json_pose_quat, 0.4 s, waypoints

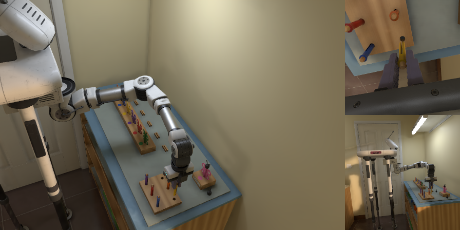R 574 -453 131, 1 0 -100, 100 0 1, 13. Base. Camera 155 -1020 1117, 40 64 -66, 88 -46 9
{"arm": {"position": [0.574, -0.453, 0.131], "rotation": [0.004, 0.709, 0.705, 0.002], "gripper": 0.013}, "base": [0.000, 0.000, 0.000]}

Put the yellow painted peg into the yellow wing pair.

{"arm": {"position": [0.576, -0.391, 0.190], "rotation": [0.002, 0.709, 0.706, 0.002], "gripper": 0.000}}
